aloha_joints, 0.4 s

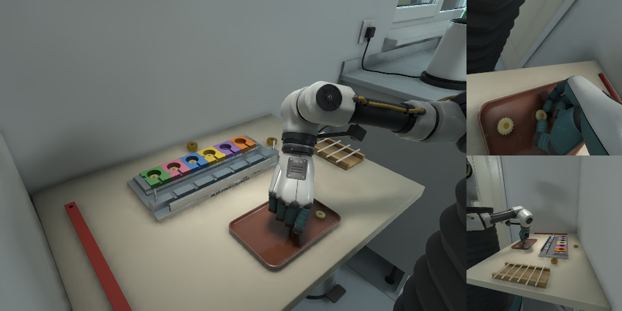R joints -10 27 114 62 -89 -69, 301 -233 7, 0 0 -100, 11 99 0, 6, tips 18 31 106, 19 60 108, 7 43 69, -10 41 62, -22 39 56. Torso joints 426. Base. Camera 387 199 425, 7 -85 -53, -99 -10 2
[-0.176, 0.473, 1.997, 1.085, -1.551, -1.207, 0.06, 0.018, 0.031, 0.106, 0.019, 0.060, 0.108, 0.007, 0.043, 0.069, -0.010, 0.041, 0.062, -0.022, 0.039, 0.056, 0.426, 0.000, 0.000, 0.000]

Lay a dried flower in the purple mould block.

[-0.160, 0.669, 2.070, 1.237, -1.469, -1.035, 0.03, 0.018, 0.032, 0.106, 0.019, 0.057, 0.107, 0.007, 0.043, 0.070, -0.010, 0.041, 0.062, -0.022, 0.039, 0.056, 0.426, 0.000, 0.000, 0.000]
